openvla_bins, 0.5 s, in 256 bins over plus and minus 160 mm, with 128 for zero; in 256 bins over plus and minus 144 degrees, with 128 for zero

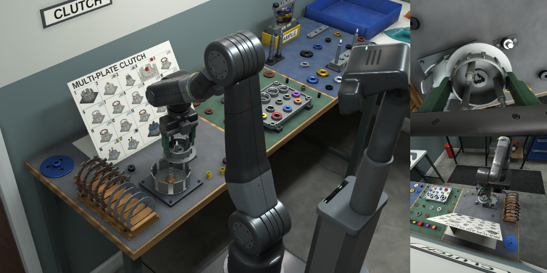R -81 30 1532, -3 78 62, 82 -34 46, 81. Base. Camera 1945, 2 -79 -62

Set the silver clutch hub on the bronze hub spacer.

111 159 96 128 130 129 139 128 128 128
